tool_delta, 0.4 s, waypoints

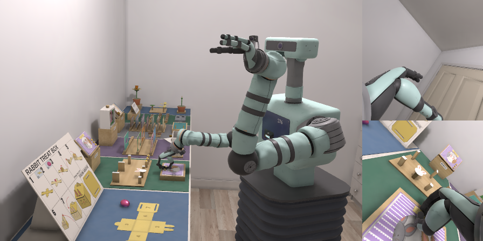R -57 688 1608, 0 100 0, -99 0 14, 3, tips 14 29 90, 15 47 92, 4 41 90. L 93 33 855, -99 -9 -13, -16 33 93, 81, tips 13 10 103, 18 -89 104, 3 -89 105. Base. Camera 709, 1 26 97, 100 -4 0

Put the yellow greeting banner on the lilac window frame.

R500500501500500500511t499490501i498512500m501495489 L500501500 B500500500
